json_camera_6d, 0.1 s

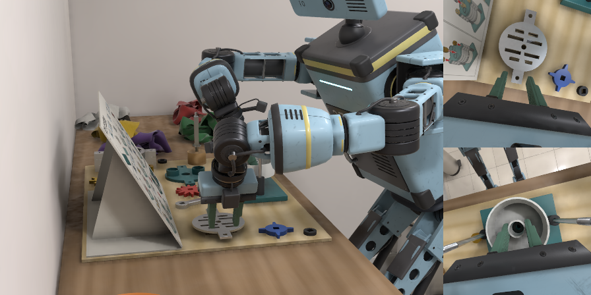R 80 44 1647, 42 85 30, 19 25 -95, 32. L 5 151 1330, -7 77 63, 98 -6 18, 40. Base. Camera 536, -1 -97 -25
{"right": {"position": [0.080, 0.044, 1.647], "rotation": [0.885, -0.461, 0.059, 0.191, 0.245, -0.951], "gripper": 0.032}, "left": {"position": [0.005, 0.151, 1.330], "rotation": [-0.180, -0.629, 0.756, 0.981, -0.061, 0.183], "gripper": 0.040}, "base": [0.000, 0.000, 0.000]}

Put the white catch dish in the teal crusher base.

{"right": {"position": [0.080, 0.050, 1.649], "rotation": [0.886, -0.461, 0.059, 0.190, 0.244, -0.951], "gripper": 0.000}, "left": {"position": [0.005, 0.151, 1.330], "rotation": [-0.180, -0.629, 0.756, 0.981, -0.061, 0.183], "gripper": 0.040}, "base": [0.000, 0.000, 0.001]}
